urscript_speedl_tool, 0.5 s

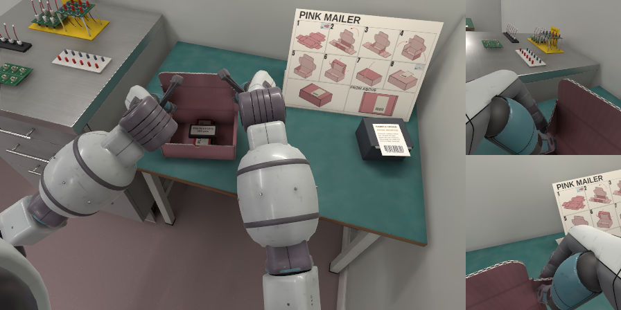R 16 576 604, -47 76 44, 65 -4 76, 0, tips 20 51 152, 26 68 155, 9 56 79. L -184 584 574, 31 77 56, 86 3 -51, 1, tips 26 -40 155, 25 -68 156, 9 -55 79. Base. Camera 740, 0 82 58, 100 0 0

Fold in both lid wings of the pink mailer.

speedl(in_tool([-0.079, -0.035, 0.031, -0.07, 0.08, -0.05]), a=5) # right
rq_move(255) # right
set_thumb([-0.006, 0.005, -0.001]) # right
set_index([0.000, 0.000, 0.000]) # right
set_middle([0.000, 0.000, 0.000]) # right
speedl(in_tool([-0.077, 0.035, 0.032, 0.06, 0.07, 0.06]), a=5) # left
rq_move(255) # left
set_thumb([-0.004, 0.000, -0.002]) # left
set_index([-0.001, 0.001, -0.002]) # left
set_middle([0.000, -0.002, -0.002]) # left
set_base([0.000, 0.000, 0.000])
